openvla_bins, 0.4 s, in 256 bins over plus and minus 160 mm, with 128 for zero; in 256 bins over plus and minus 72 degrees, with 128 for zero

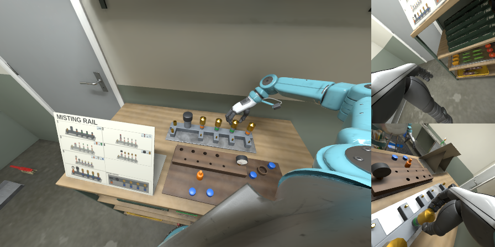R 262 -12 651, 0 69 72, -99 8 -8, 39, tips 15 20 125, 24 74 125, 6 74 126. L -398 610 350, 0 70 71, 50 62 -61, 96, tips 15 12 123, 21 -106 124, 4 -106 125. Base. Head -30 46. Camera 1431, 0 -70 -71

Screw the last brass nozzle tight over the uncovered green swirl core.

128 129 127 128 65 63 103 128 128 128 128 128 128 128 128 128 128 128 128 128 128 128 255 128 128 128 128 128 128 128 128 128 128 128 128 128 128
